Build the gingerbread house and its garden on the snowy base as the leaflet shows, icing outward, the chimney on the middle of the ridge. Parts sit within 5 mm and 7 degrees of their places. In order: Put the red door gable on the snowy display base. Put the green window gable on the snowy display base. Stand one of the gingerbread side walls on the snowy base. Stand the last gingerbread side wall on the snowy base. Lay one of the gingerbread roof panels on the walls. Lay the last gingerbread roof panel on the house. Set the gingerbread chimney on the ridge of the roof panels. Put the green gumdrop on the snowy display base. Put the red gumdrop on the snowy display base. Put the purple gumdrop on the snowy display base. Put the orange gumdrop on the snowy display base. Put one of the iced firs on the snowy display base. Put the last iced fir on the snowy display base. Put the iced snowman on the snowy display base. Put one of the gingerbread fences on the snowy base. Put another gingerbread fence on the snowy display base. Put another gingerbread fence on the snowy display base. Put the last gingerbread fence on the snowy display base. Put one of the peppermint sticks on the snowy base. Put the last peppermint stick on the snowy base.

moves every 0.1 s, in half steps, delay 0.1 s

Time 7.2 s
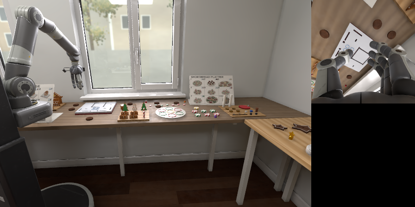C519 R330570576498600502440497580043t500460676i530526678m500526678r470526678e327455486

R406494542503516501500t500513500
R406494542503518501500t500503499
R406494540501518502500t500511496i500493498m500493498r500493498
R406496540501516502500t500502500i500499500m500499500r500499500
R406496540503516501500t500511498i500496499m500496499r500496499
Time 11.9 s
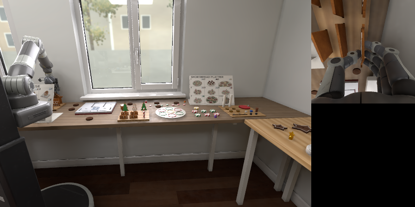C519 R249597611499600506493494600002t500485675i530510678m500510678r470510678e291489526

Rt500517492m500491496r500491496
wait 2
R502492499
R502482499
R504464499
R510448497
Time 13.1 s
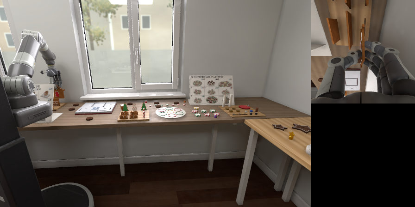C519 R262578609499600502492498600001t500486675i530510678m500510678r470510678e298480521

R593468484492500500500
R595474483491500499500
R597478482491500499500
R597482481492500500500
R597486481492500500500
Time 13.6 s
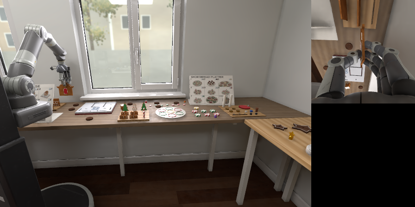C519 R288570604499600495492505600001t500486675i530510678m500510678r470510678e310473515

R599490482493500498500
R597492482493500498500
R597494482494500500500
R599496482494500500500
R599500482492500500500
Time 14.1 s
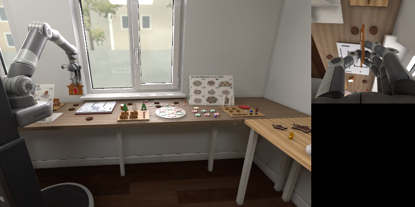C519 R315568599499599490492510599001t500486675i530510678m500510678r470510678e320470512

R597504482491500499500
R597508482491500499500
R597510481494500500500
R597518482494500500500
R593526484491500499500
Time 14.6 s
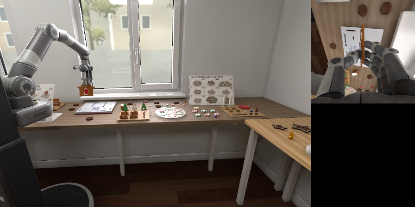C519 R345570593499598482492518598001t500486675i530510678m500510678r470510678e332472513

R585536484491500499500
R576542487492500500500e541528517
R560546490494500500500
R539546492496500499500
R518534497
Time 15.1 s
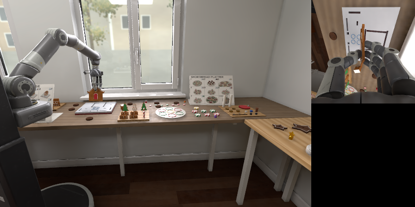C519 R363581590498597475492524597001t500486675i530510678m500510678r470510678e340478517

R506520498
R502510499
hold
hold
hold
hold
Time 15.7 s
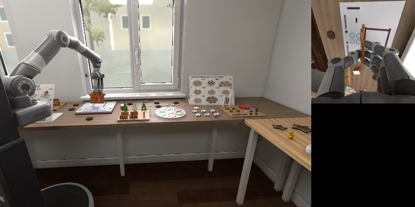C519 R365585589499597475492525597001t500486675i530510678m500510678r470510678e341481519

R498504501
R496512501
R494520502
R494524502503500501500
R497522503
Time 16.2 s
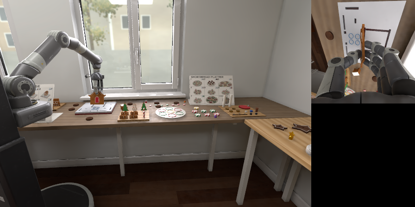C519 R364589590499597476492524597001t500486675i530510678m500510678r470510678e342482519

R498514501
R498506501
hold
hold
hold
R501502502502500499500
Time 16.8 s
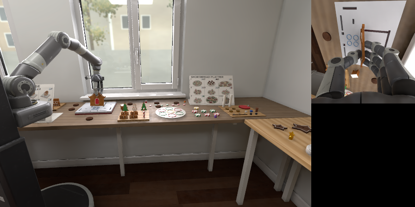C519 R364591590498597476492523597001t500486675i530510678m500510678r470510678e342482520

R499506503
R497508503
R497508503
R501506502
hold
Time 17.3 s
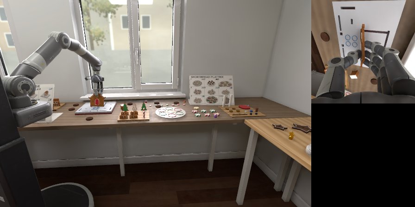C519 R363593591499597477492523597001t500486675i530510678m500510678r470510678e342483521

R503500501
R501500504
R503500503
R503502501
R501502497502500499500
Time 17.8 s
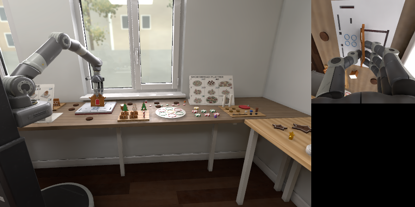C519 R364594592499597477492523597001t500486675i530510678m500510678r470510678e342484521

R500502492506500500500
R500500487511500501500
R502500485513500500500
R500500485510500499500
R500500487510500499500
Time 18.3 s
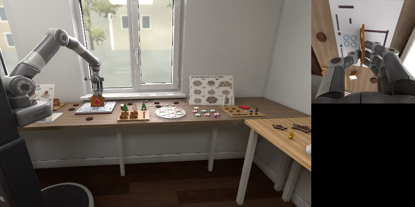C519 R363593589499599485492515599001t500486675i530510678m500510678r470510677e342479516

R500502487513500500500
R502502485513500500500
R502502485511500501500
R502504487511500501500
R502504487513500500500
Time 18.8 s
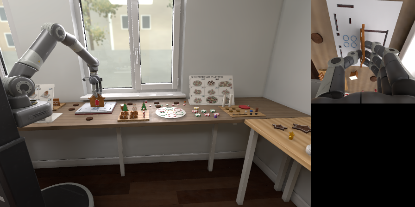C519 R363594586499600497492503600001t500486675i530510678m500510678r470510677e342471508

R500498487513500500500
R500500487510500499500
R499504490510500499500
R499504490508500500500
R500506492506500500500
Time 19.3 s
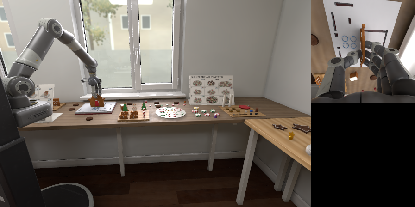C519 R363595583500600506492493599001t500486675i530510678m500510678r470510678e342467503

R501506496504500501500
hold
hold
R500500500t500513494i500493497m500493497r500493497
Rt500504498i500498499m500498499r500498499
Rt500499500i500501500m500501500r500501500
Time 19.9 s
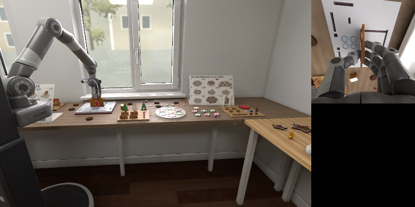C519 R363596582499600509492491599001t500486675i530510678m500510678r470510678e342466501

Rt500498500i500502500m500502500r500502500
Rt500497500i500503500m500503500r500503500
Rt500496500i500504500m500504500r500504500
Rt500492500i500509500m500508500r500508500
Rt500495501m500507500r500507500
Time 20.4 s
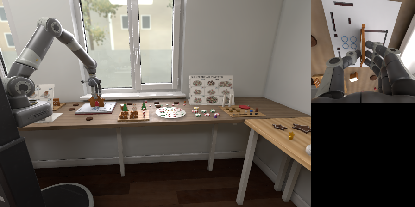C519 R363596582499600509492491599010t500481675i530515678m500515678r470515678e342466501

Rm500505500r500505500
Rm500503500r500503500
Rt500499500
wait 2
R500490500
R500478500
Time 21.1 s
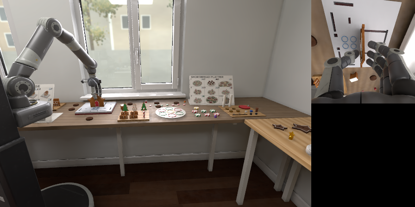C519 R363596582499600509492491599022t500476676i530521678m500522678r470522678e342466501

R500462500
R498450501
R492436502
R485426505500496500500t500499500i500501500m500501500r500501500
R477422507500494500500
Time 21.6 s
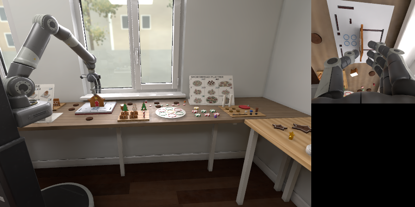C519 R362582583499600509491491599022t500476676i530522678m500522678r470522678e338461494

R473426508498494501500
R478442509498496501500
R485462507
R494484502
R500496500500498500500
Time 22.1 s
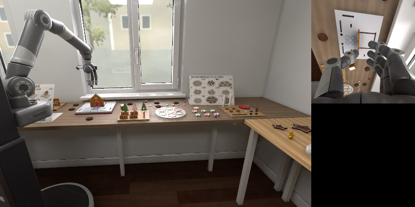C519 R357566584499600509488491599024t500475676i530522678m500523678r470523678e335458490

hold
R500500500
B500500501
B500500509
B500500524
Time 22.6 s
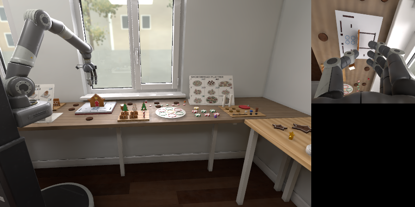C519 R356566585499600509486491599024t500475676i530522678m500523678r470523678e335458490

R496500501 B500500540
B501500553
B501500562
B500500566
B500500565
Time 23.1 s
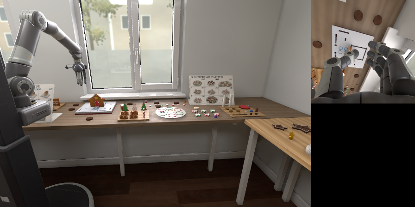C519 R327566591497600509468491594024t500475676i530522678m500523678r470523678e326458494

B501500560
R500500500 B501500551
B500500537
B500500521
R504500500
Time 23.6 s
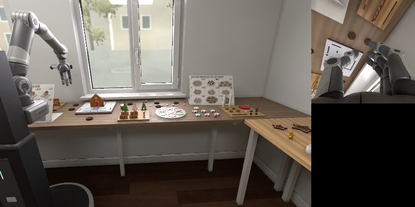C519 R297566591496600508451491587024t500475676i530522678m500523678r470523678e313458496

R506500503
hold
hold
hold
hold
R486500503500502500500
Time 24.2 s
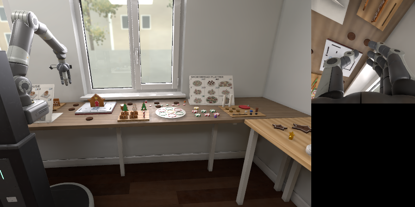C519 R297566591496600508451491586024t500475676i530522678m500523678r470523678e312458496

R465502505500504500500
R439504511500508500500
R416506517500512500500
R402508518498514500500
R398512519498514500500
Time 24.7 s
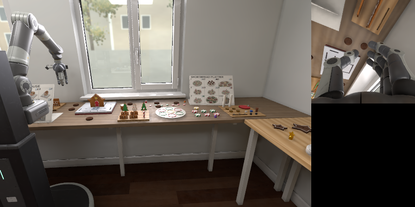C519 R282567594496600508457491590024t500475676i530522678m500523678r470523678e306461501

R396512519500514500500
R396512519502514500500
R394510519502514500500
R394510519500514500500
R396510521500514500500
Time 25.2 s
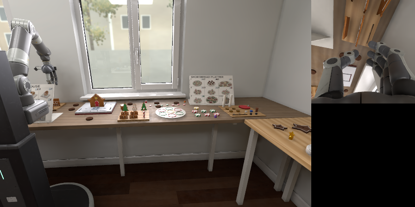C519 R252570599498600507470492595024t500475676i530522678m500523678r470523678e292470511

R396510521500512500500
R396510519500512500500
R396514519500514500500
R398520519502514502500
R406528518502514502500
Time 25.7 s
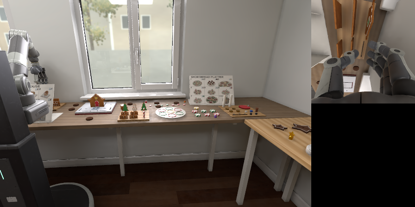C519 R223573605500600506484494598024t500475676i530522678m500523678r470523678e274486520

R425536514500512500500
R445542511500510500500
R469536507502506502500
R490526503
R500512500
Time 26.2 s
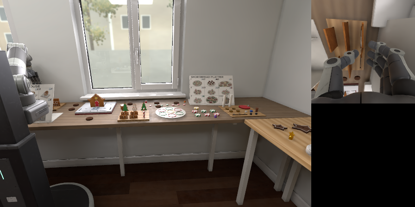C519 R207583608500600506493494600024t500475676i530522678m500523678r470523678e264500524

R500504500
hold
hold
R500506500
R500516500t500504499i500498500m500498500r500498500
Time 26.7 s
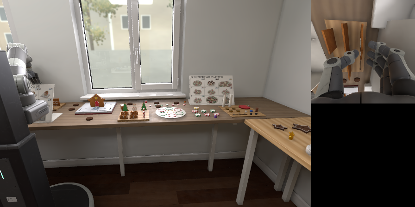C519 R207584608499600507493493600024t500475676i530522678m500523678r470523678e264499524

R500528500t500501500i500499500
R500536500t500505498i500498499r500498499
R500540498t500500501i500499500r500499500
R500536498
R500528500t500498501i500500501r500501501
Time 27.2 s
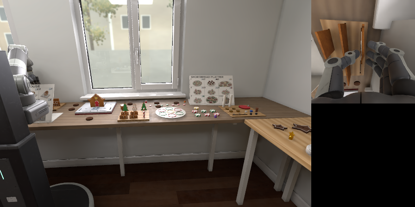C519 R207594608500600506492494600020t500478676i530521678m500521678r470521678e264502525

R502520500
R502510500
hold
hold
Rt500504500i500495500m500496500r500495500
Rt500505500i500494500r500494500
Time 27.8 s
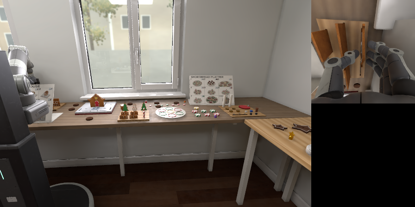C519 R207597608499600507493493600021t500477676i530521678m500521678r470521678e264503526

Rt500505500i500494500m500495500r500494500
Rt500505500i500494500m500495500r500494500
Rt500505500i500494500m500495500r500494500
Rt500505500i500494500m500495500r500494500
Rt500502500i500494499m500495500r500494499
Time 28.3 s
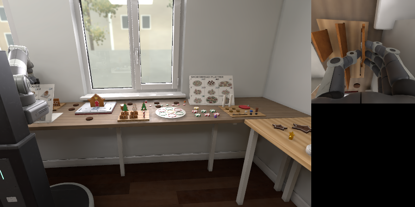C519 R207597608499600507493493600006t500484676i530512679m500513678r470512679e264503526

Rt500500499i500499499m500495500r500499499
Rt500503499i500497499m500500499r500498499
Rt500510496i500495498m500498499r500495498
Rt500517493i500491496m500495497r500491497
Rt500521490i500488495m500491496r500489495
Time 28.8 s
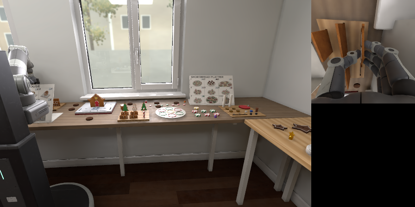C519 R207597608499600507493493600004t500484676i530510679m500511678r470510678e264503526

Rt500520491
Rt500519491
hold
Rr500489496
hold
R500498500
R500492500
R500482498
R502464498500502500500
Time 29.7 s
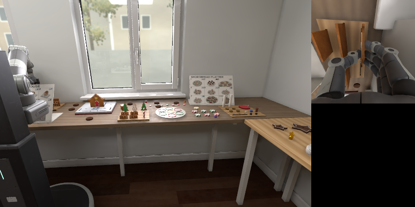C519 R207596608499600507493493599001t500485676i530510678m500510677r470510678e264502525

R506452499500506500500
R512446501500516500500
R522446500500526502500
R536452499500536504500
R552454498502544504500
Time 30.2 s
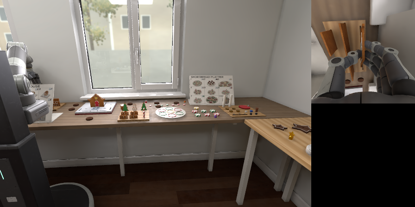C519 R211582608499600507508493599001t500486676i530509678m500510677r470510678e267494522

R568458498502552504500
R581460497502556504500
R591464498502556504500
R597468496501556506500
R601474497499554506500
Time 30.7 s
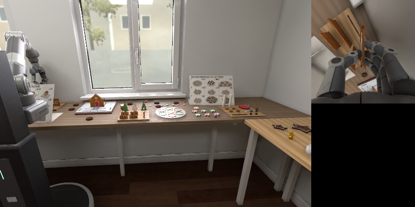C519 R229573607499600510552492585001t500486676i530509678m500510677r470510678e275481516

R603478497500550504500e546460478
R601484497500548504500
R601486495501548506500
R601488495501548506500
R603490495500546504500
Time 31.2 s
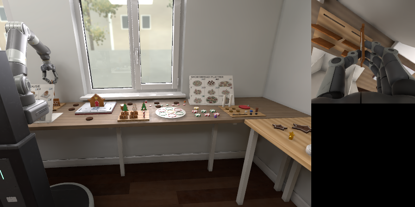C519 R260567606498599512589497545001t500486676i530509678m500510677r470510678e290467507

R603494497500546504500
R603496497499546506500
R603498495501546506500
R603500495501544506500
R603502497499544506500
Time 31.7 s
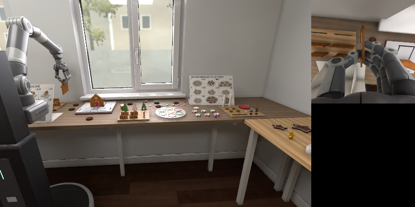C519 R289566605497599514600502502001t500486676i530509678m500510677r470510678e298463503

R603506497499546506500
R603508497501546506500
R601508495501548506500
R601510495501548506500
R601514497501548508500
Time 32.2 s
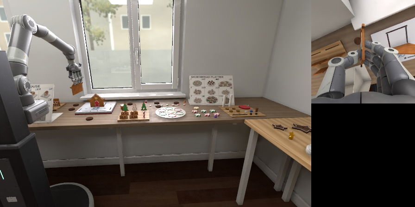C519 R318568604497599515590509458001t500486676i530509678m500510677r470510678e305462504

R601520497501552510500
R601524495501554508500
R597528494501556508500
R591530496501556510500
R581534497501554510500
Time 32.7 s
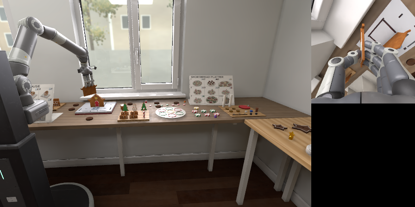C519 R346574603497598518556516419001t500486676i530509678m500510677r470510678e312466510

R570538498501552510500
R554540499501548510500
R540540497501540508500
R524538498500528504500
R514536499500520502500
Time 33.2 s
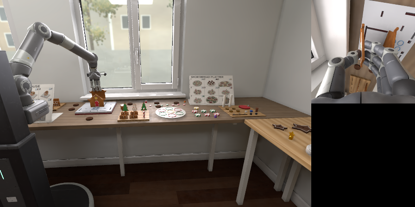C519 R361585603496598519513520403001t500486676i530509678m500510677r470510678e316473517

R506528501
R504520498
hold
R500502500
hold
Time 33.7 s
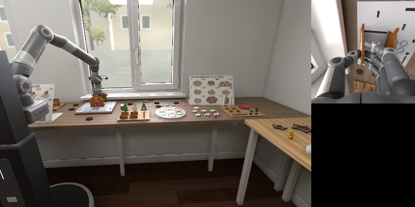C519 R363591603496598520507520402001t500486676i530509678m500510677r470510678e316475519

R498500500500502500500
hold
hold
hold
R498500498
R496502496
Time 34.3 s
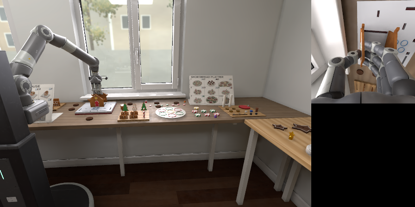C519 R363591603496598520506520402001t500486676i530509678m500510677r470510678e316475519

R494504496498500502500
R494504496
R498506496
R500504498
hold
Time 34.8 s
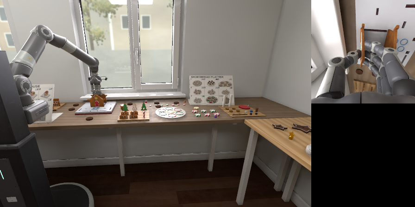C519 R362593602496598519506519402001t500486676i530509678m500510677r470510678e316475519

R502502498
hold
R502500496
R502500498
hold
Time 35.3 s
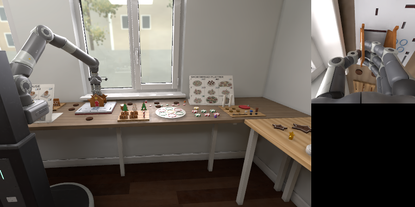C519 R362593601496598519506519402001t500486676i530509678m500510677r470510678e316475519

R499500506496500500500
R497500510492500497500
R497500512488498497500
R497500512488498497500
R497500514490500497500
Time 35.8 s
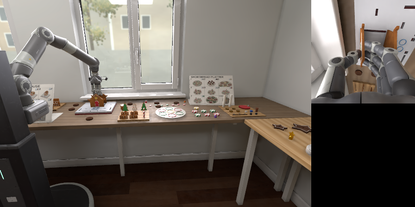C519 R362593603497599512507512401001t500486676i530509678m500510677r470510678e314479523

R497500512488500499500
R499500512488500499500
R499502514488500497500
R497502512488500497500
R497502512490500499500
